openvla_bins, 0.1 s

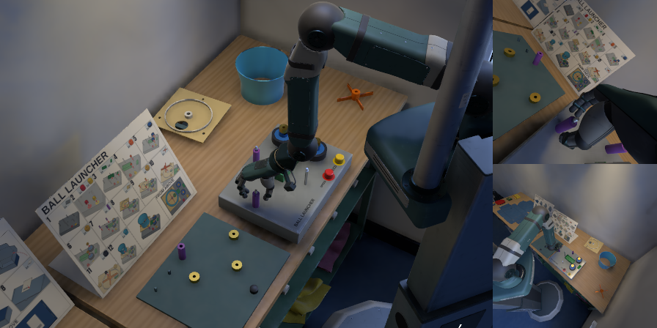R 25 83 1696, 0 67 74, -96 -21 19, 41, tips 15 18 124, 23 75 125, 6 75 125. Base. Camera 2249, 0 -68 -74

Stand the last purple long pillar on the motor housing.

126 125 122 128 127 127 110 128 128 128 128 128 128 128 128 128 128 128 128
